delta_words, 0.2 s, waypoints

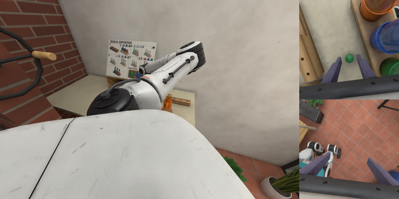R 257 235 -395, 0 100 0, 19 0 -98, 128. L 13 486 562, 15 99 -8, -50 0 -87, 52. Base. Head 79 38. Camera 533, 0 62 78, 100 0 0

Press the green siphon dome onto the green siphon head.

R right 0 L down 22 B500500500
